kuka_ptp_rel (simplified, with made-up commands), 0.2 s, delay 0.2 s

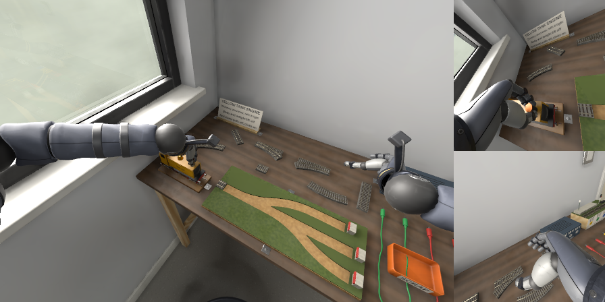R joints 19 85 -38 134 12 -74 156, 499 -401 192, 74 20 -64, 26 -97 0, 75, tips 15 2 124, 21 92 125, 4 92 125, -12 93 122, -28 94 107. L joints 90 38 -106 108 47 -68 86, 564 123 119, 0 -1 -100, -100 -4 0, 7, tips 16 -34 124, 24 -56 125, 6 -56 126, -10 -42 56, -22 -41 52. Torso joints 750. Base. Camera 131 0 612, 70 0 -72, 0 -100 0

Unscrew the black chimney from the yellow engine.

R: PTP_REL {A1 -0.25, A2 -0.16, A3 -0.20, A4 -0.03, A5 -0.51, A6 0.00, A7 0.24}
R: GRIP(75.8)
L: PTP_REL {A1 -2.70, A2 -6.62, A3 3.42, A4 -8.44, A5 5.87, A6 -13.57, A7 16.77}
L: GRIP(0.0)
SET_torso({t1 2.6})
